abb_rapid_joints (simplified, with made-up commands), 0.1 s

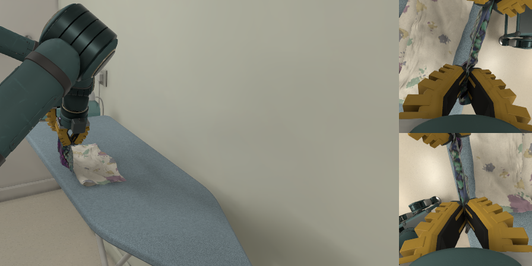R joints -12 47 26 95 -36 41 -14, 541 131 1018, 12 33 -94, 94 -34 0, 0. L joints 32 37 37 91 -27 63 -87, 573 224 1018, -5 -30 -95, -98 18 -1, 0. Torso joints 107. Camera -19 -675 1430, 78 52 -35, 59 -80 11
T_ROB_R: MoveAbsJ [-12.2,46.9,25.8,94.9,-35.9,41.0,-14.2], v10, fine, tool0;
T_ROB_R: g_MoveTo 0.3;
T_ROB_L: MoveAbsJ [32.0,37.4,36.9,91.4,-27.2,63.0,-86.9], v10, fine, tool0;
T_ROB_L: g_MoveTo 0.1;
Set_torso [107.1];

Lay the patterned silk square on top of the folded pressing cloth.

T_ROB_R: MoveAbsJ [-16.6,50.3,23.7,91.2,-36.8,40.9,-10.2], v300, fine, tool0;
T_ROB_R: g_MoveTo 1.0;
T_ROB_L: MoveAbsJ [33.9,38.7,36.2,88.7,-27.9,64.6,-91.0], v300, fine, tool0;
T_ROB_L: g_MoveTo 0.0;
